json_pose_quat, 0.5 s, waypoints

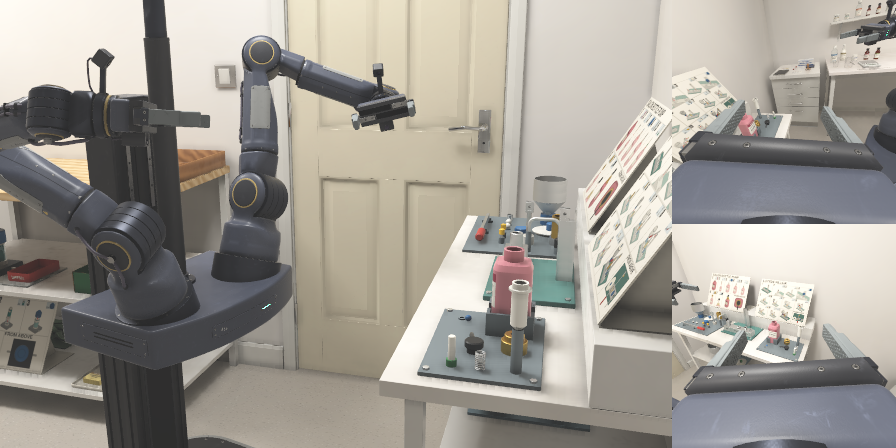R 304 -257 402, 82 56 -7, 57 -81 14, 110. L 360 263 357, 47 -88 -7, -87 -44 -22, 110. Base. Camera 1054 -1076 519, -50 82 -26, 86 52 -2
{"right": {"position": [0.304, -0.257, 0.402], "rotation": [0.155, -0.682, -0.265, -0.664], "gripper": 0.110}, "left": {"position": [0.360, 0.263, 0.357], "rotation": [0.283, 0.580, -0.445, 0.620], "gripper": 0.110}, "base": [0.000, 0.000, 0.000]}

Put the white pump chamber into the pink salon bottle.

{"right": {"position": [0.301, -0.258, 0.403]}, "left": {"position": [0.358, 0.262, 0.357]}, "base": [0.027, 0.010, 0.052]}
